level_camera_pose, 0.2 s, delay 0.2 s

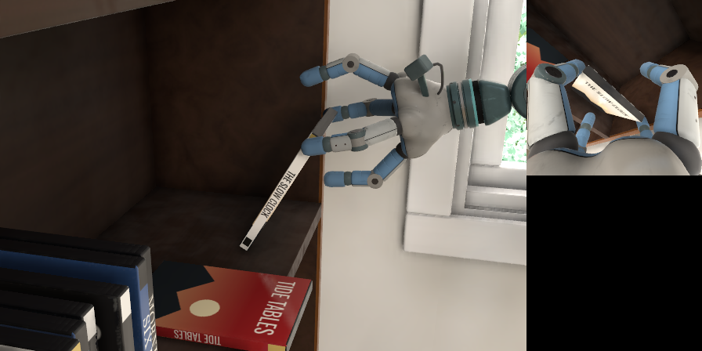R 80 229 791, -94 25 25, 26 0 97, 131, tips 0 -74 157, 69 0 158, 0 76 158, -68 0 158. Camera 387, 0 35 94, 100 0 0
R520557448406525525526500597131t500500500i500500500m500500500r500500500

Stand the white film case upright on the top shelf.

R508552452418553522526500597116t500505501m500491501
